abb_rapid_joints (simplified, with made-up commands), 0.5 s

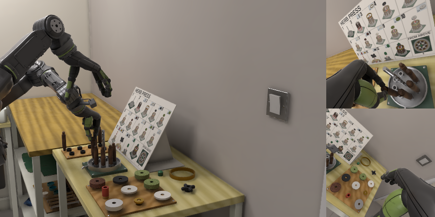R joints 14 127 33 100 -56 89 -152, 321 -331 370, 0 0 -100, 100 0 0, 96, tips 15 -12 123, 21 106 124, 4 106 125, -13 107 122, -28 104 102. L joints 120 6 -100 99 84 -97 115, 452 -20 126, 2 1 -100, -89 -46 -2, 2, tips 15 -33 124, 17 -55 125, 7 -45 63, -10 -43 56, -22 -42 51. Torso joints 291. Base. Camera -75 -1425 614, 50 83 -24, 86 -52 0
T_ROB_R: MoveAbsJ [14.2,127.2,33.4,99.9,-55.7,89.1,-152.4], v10, fine, tool0;
T_ROB_R: g_MoveTo 96.0;
T_ROB_R: Set_thumb [14.9,-12.0,123.1];
T_ROB_R: Set_index [21.1,105.7,124.2];
T_ROB_R: Set_middle [3.9,106.3,125.3];
T_ROB_R: Set_ring [-12.6,106.7,121.6];
T_ROB_R: Set_little [-28.2,104.4,102.2];
T_ROB_L: MoveAbsJ [120.0,6.4,-99.6,98.5,84.3,-97.3,115.1], v10, fine, tool0;
T_ROB_L: g_MoveTo 1.6;
T_ROB_L: Set_thumb [14.9,-33.3,124.1];
T_ROB_L: Set_index [16.5,-54.8,125.5];
T_ROB_L: Set_middle [6.8,-45.1,63.1];
T_ROB_L: Set_ring [-10.5,-42.6,55.7];
T_ROB_L: Set_little [-22.0,-41.7,50.6];
Set_torso [291.2];
Set_base [0.0,0.0,0.0];

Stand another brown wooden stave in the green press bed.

T_ROB_L: MoveAbsJ [119.6,4.8,-99.9,97.1,84.8,-98.4,117.5], v20, fine, tool0;
T_ROB_L: g_MoveTo 0.0;
T_ROB_L: Set_thumb [16.3,-43.6,120.7];
T_ROB_L: Set_index [18.2,-44.3,121.5];
T_ROB_L: Set_middle [6.8,-45.2,63.0];
T_ROB_L: Set_ring [-10.7,-42.8,55.3];
T_ROB_L: Set_little [-21.6,-41.7,50.5];
Set_base [0.3,0.0,0.0];
